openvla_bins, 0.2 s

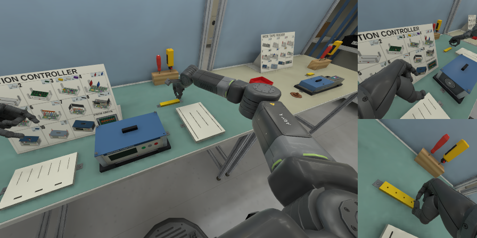R -11 -136 789, -4 67 74, -39 -69 61, 0, tips 18 36 106, 19 55 108, 7 44 66, -10 41 59, -21 41 54. L -497 27 420, 62 53 57, 5 70 -71, 30, tips 15 -15 124, 15 -78 126, 6 -44 74, -10 -40 66, -22 -38 59. Base. Camera 502, 2 -71 -70

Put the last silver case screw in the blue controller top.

124 138 96 126 128 128 0 128 128 128 128 128 128 128 128 128 128 128 128 128 128 128 128 128 128 128 128 128 81 128 128 128 128 128 128 128 128 128 128 128 128 128 128 128 128 128 128
